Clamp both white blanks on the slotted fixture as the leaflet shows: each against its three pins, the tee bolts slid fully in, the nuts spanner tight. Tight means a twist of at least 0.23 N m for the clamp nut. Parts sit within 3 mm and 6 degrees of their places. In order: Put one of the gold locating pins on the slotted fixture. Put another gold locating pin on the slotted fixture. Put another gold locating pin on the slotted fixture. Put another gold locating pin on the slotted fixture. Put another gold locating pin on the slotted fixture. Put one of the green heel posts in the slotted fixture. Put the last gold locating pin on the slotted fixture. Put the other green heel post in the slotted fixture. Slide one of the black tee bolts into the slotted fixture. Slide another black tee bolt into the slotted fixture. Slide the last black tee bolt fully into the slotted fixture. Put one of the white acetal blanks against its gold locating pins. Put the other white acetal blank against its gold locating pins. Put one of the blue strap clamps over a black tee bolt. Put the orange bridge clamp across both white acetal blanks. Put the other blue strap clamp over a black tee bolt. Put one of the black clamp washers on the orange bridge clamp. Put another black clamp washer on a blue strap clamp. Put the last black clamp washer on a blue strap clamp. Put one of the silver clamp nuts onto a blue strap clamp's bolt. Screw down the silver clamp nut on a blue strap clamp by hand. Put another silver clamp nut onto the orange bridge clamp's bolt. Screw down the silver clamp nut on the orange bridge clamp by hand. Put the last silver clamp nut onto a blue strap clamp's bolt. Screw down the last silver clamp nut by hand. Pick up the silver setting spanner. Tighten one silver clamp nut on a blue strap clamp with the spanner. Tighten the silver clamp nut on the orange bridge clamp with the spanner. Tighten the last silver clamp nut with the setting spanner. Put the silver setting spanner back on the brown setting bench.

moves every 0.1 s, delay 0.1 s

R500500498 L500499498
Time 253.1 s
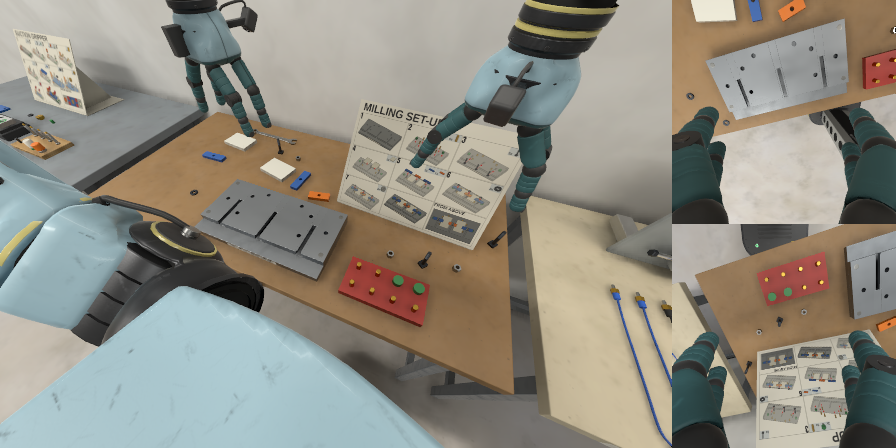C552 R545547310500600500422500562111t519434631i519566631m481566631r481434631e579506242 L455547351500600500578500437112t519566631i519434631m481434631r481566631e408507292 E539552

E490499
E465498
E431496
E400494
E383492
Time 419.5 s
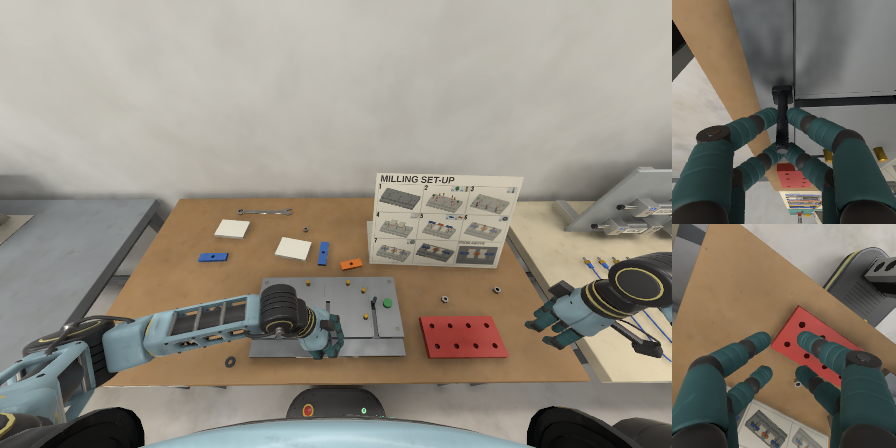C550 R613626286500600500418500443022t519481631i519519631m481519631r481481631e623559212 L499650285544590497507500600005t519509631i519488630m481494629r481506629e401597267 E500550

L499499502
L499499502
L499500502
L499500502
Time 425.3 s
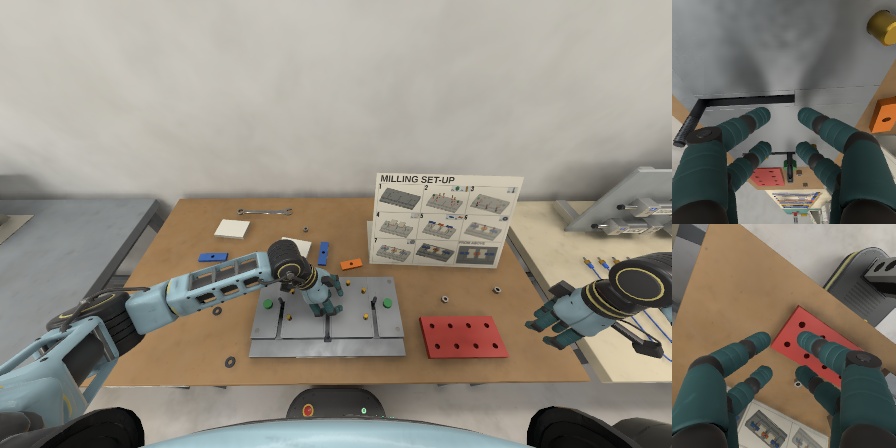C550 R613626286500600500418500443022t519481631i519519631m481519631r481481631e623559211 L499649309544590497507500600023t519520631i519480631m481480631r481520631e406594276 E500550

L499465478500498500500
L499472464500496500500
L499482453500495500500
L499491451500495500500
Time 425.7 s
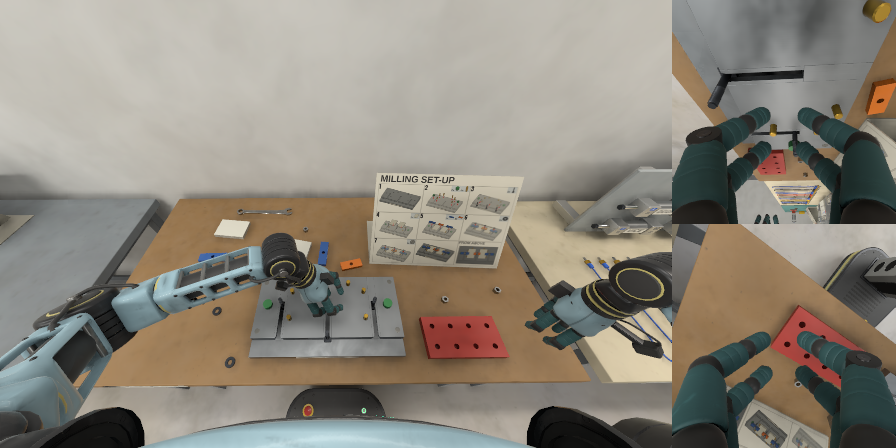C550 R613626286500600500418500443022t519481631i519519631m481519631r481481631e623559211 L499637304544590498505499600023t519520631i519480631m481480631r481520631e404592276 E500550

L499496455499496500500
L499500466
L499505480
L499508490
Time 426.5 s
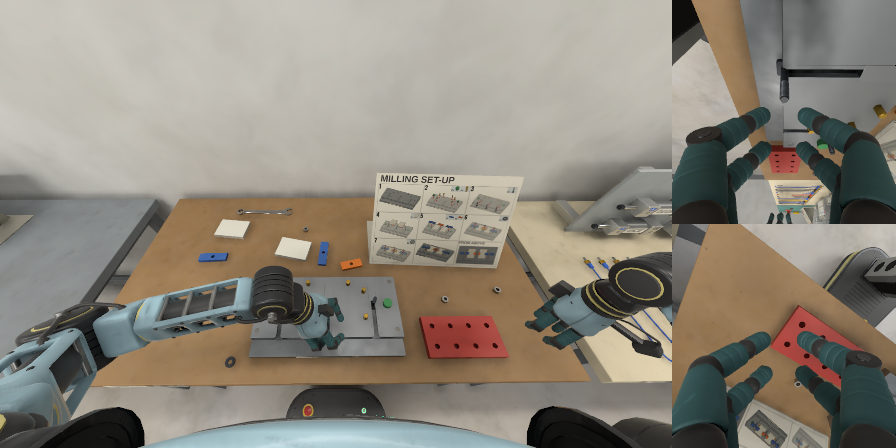C550 R613626286500600500418500443022t519481631i519519631m481519631r481481631e623559212 L499637288543590500500500600023t519520631i519480631m481480631r481520631e401594271 E500550

hold
hold
L500500500
hold
L499500500
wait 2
L499508499
L500516499
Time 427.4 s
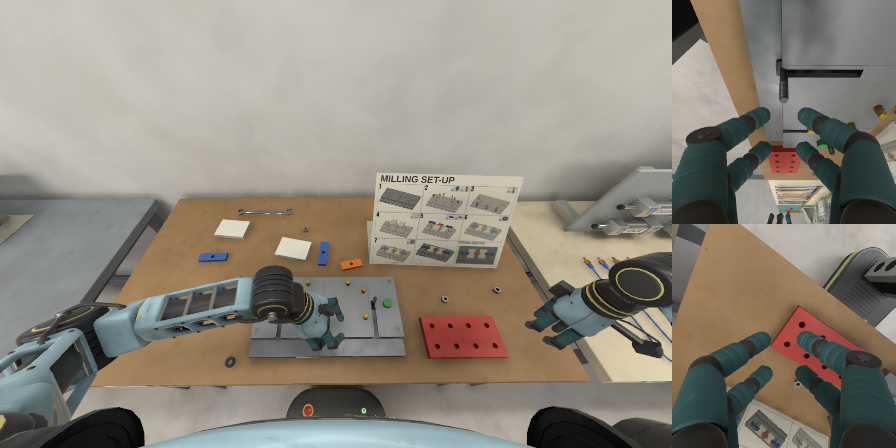C550 R613626286500600500418500443022t519481631i519519631m481519631r481481631e623559212 L499637289543590500500500600023t519520631i519480631m481480631r481520631e401594271 E500550

L500525499
L499530499
L499529499
L498526499e500503495
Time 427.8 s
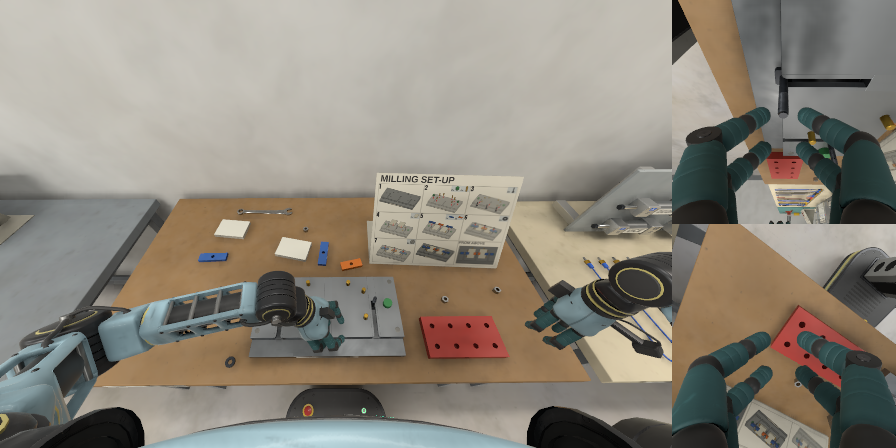C550 R613626286500600500418500443022t519481631i519519631m481519631r481481631e623559212 L499644289544590499500500600023t519520631i519480631m481480631r481520631e401595269 E500550

L499517499e499502497
L499509499e499500499
L499503499e499500499
Le499500500
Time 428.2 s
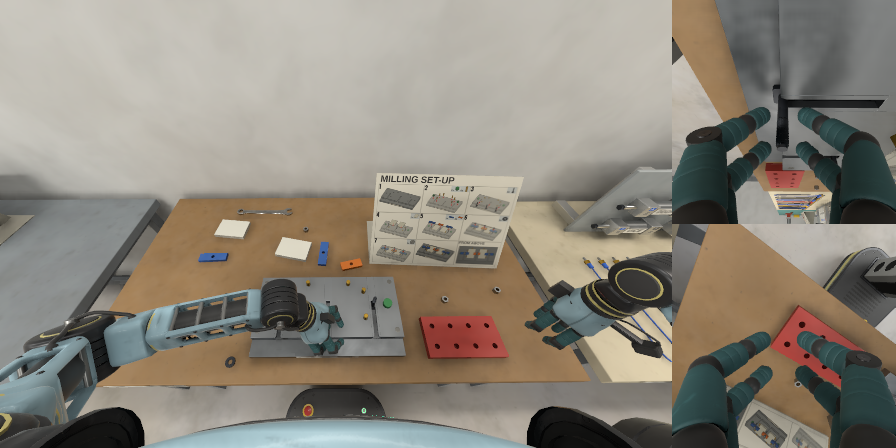C550 R613626286500600500418500443022t519481631i519519631m481519631r481481631e623559212 L499650289544590500500500600023t519520631i519480631m481480631r481520631e401597268 E500550

hold
hold
Lt500496500i500504500m500504500r500496500
Lt500493498i500511497m500511497r500489497
Lt500497500i500504500m500504500r500496500
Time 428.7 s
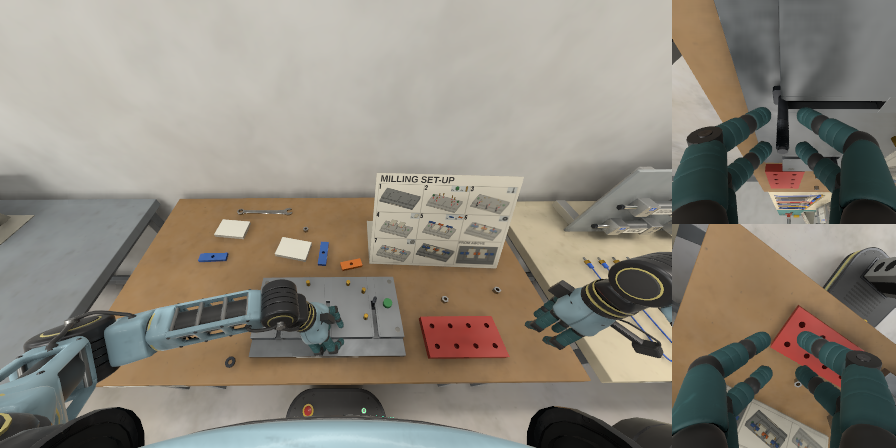C550 R613626286500600500418500443022t519481631i519519631m481519631r481481631e623559212 L499651289544590500500500600022t519519631i519481631m481481631r481519631e401596268 E500550

Lt500492497i500513495m500513495r500487495
Lt500485494i500522489m500522489r500478489
L499499503t500502501i500497501m500497501r500503501
L499499508i500493503
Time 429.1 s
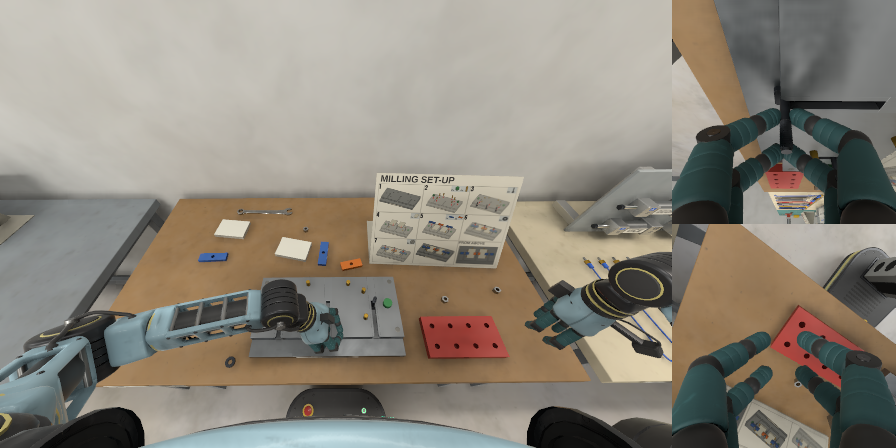C550 R613626286500600500418500443022t519481631i519519631m481519631r481481631e623559212 L499651289544590500500500600004t519511629i519491629m481494627r481506627e401596268 E500550

L498499517t500505503i500492503
L498499524t500503501i500495502m500495502
L499499529t500501500i500499500
L499499531t500499500
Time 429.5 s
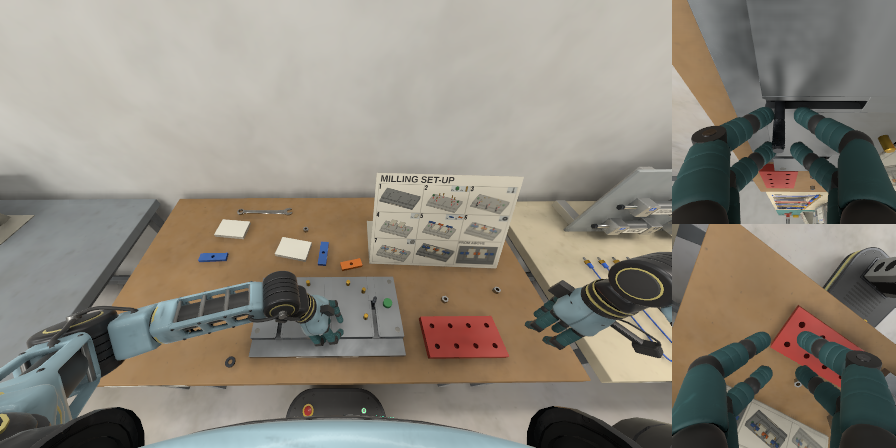C550 R613626286500600500418500443022t519481631i519519631m481519631r481481631e623559212 L499650294543590500500500600017t519516632i519483632m481485631r481514630e402596270 E500550

L499499532i500501499
L499499531t500499500
L499499528i500501500
L499500524
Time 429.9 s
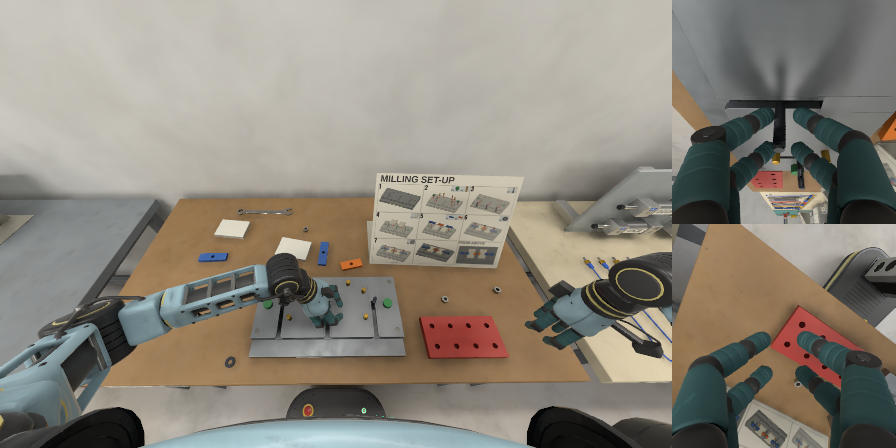C550 R613626286500600500418500443022t519481631i519519631m481519631r481481631e623559211 L499650304543590499501500600015t519515631i519484631m481485631r481515631e405595273 E500550

L499500519
L499499513501499499500
L499499505
L499499498
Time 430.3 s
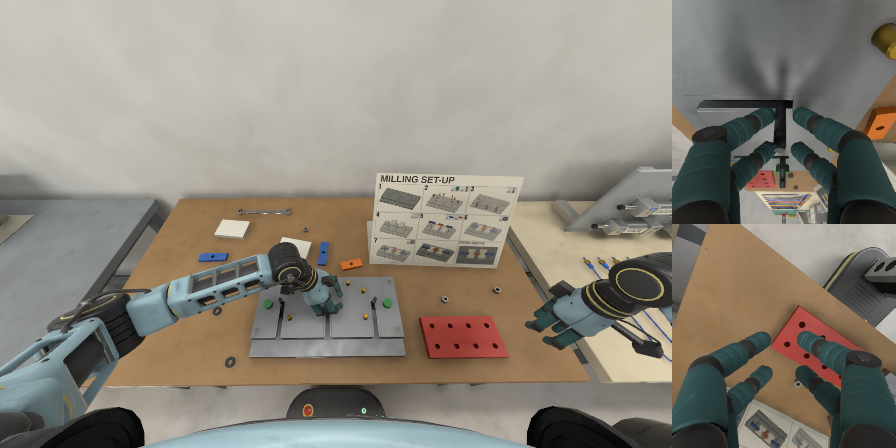C550 R613626286500600500418500443022t519481631i519519631m481519631r481481631e623559211 L499650310544590500500500600015t519515631i519484631m481485631r481515631e407595276 E500550

hold
hold
L499500498
hold
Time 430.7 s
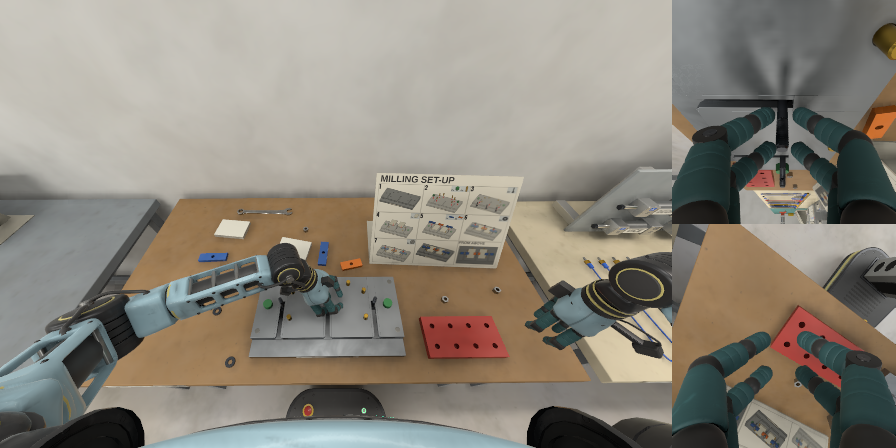C550 R613626286500600500418500443022t519481631i519519631m481519631r481481631e623559211 L499650310544590500500500600015t519515631i519484631m481485631r481515631e406595275 E500550

hold
Lt500504500i500497500m500496500r500504501
hold
Li500497500
Lr500502500
L499496499
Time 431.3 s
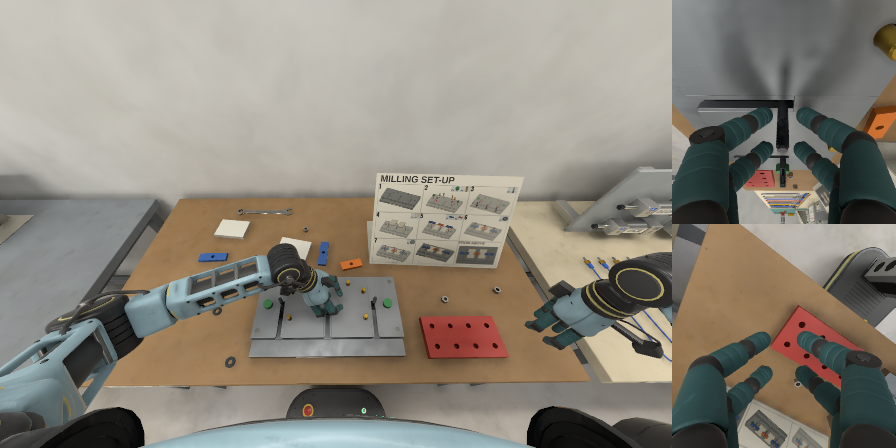C550 R613626286500600500418500443022t519481631i519519631m481519631r481481631e623559211 L499650310544590500500500600020t519518631i519482631m481482631r481518631e406595275 E500550

L499490499
L499480499
L499470499
L499465499
